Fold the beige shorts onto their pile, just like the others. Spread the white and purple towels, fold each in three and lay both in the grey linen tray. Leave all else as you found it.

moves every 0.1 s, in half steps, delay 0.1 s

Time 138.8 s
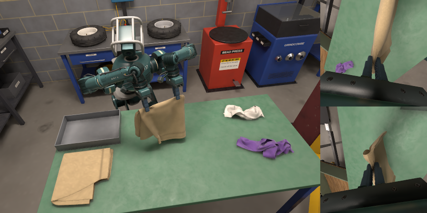C543 R470677435514595473455530584007e394653463 L511677457514595474456530585009e534650535

L500498500
R498500499
hold
hold
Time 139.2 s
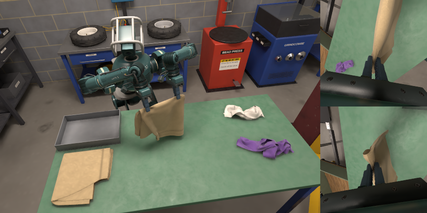C543 R471677435515595473455531584007e394653463 L512677457515595473455531584009e535650536

hold
hold
hold
R500496500 L500496500
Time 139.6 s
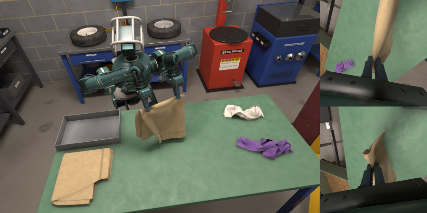C543 R471677435515595473455531584007e394653463 L512677457515595473455531584009e535650536

R499484502e498480504 L500486500e498482504
R499468502e498464504 L499468502e500464504
R499454502e501456503 L499454502e499456502
R500448500e504456502 L500446500e496456500
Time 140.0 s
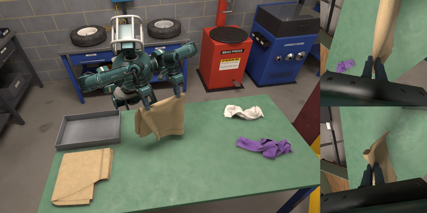C543 R471674435515595473455531584007e394649464 L512674457515595473455531584009e534646536

R500450500e504456502 L500452500e497456501
R500458500e500458500 L499458502e502458501
R500460500e500458500 L500460500e502460501
R500462500e498460499 L500462500e502460501
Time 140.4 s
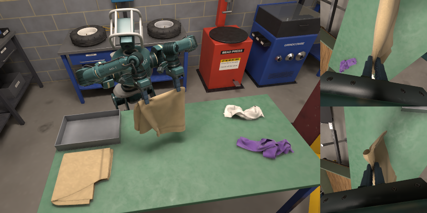C543 R471663435514595473455531584007e395639464 L512663457515595473455531584009e534637536

R500470500e495464497 L500472500e506462501
L500486500
hold
hold
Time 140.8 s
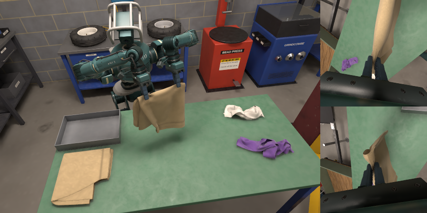C543 R471657435515595473455531584007e394632464 L511657457515595473455531584009e535629536

hold
R499496502
hold
hold
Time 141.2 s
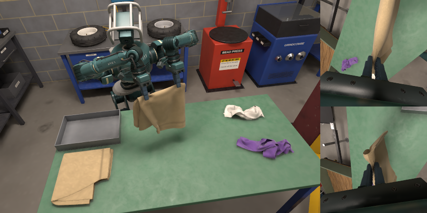C543 R471657435514595473455531584007e394633464 L512657457515595473455531584009e535630536

hold
hold
hold
hold
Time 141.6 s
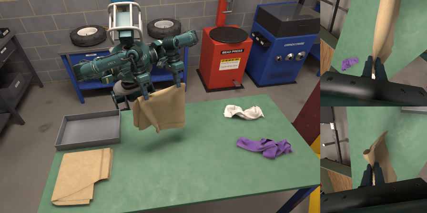C543 R471657435514595473455531584007e394633464 L512657457515595473455531584009e535630536

hold
hold
hold
hold
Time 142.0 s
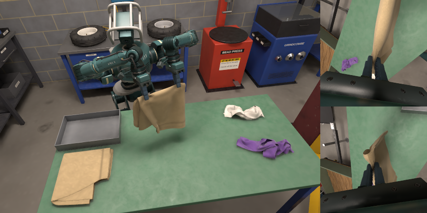C543 R471657435514595473455531584007e394633464 L512657457515595473455531584009e534630536

hold
hold
hold
hold
